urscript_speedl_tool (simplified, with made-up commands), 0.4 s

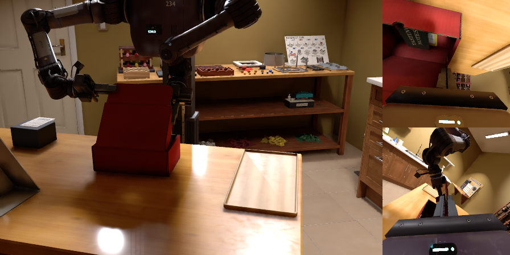R -259 296 1317, 98 0 -19, -14 -67 -73, 7. L -66 384 1251, -13 68 -73, 99 6 -12, 2. Base. Camera 1445, 0 31 95, 100 0 0

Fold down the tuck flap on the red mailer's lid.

right: speedl(in_tool([0.000, 0.000, 0.000, 0.00, 0.00, 0.00]), a=5)
right: rq_move(255)
left: speedl(in_tool([-0.001, 0.000, 0.001, -0.01, 0.01, 0.00]), a=5)
left: rq_move(209)
set_base([0.000, 0.000, 0.000])
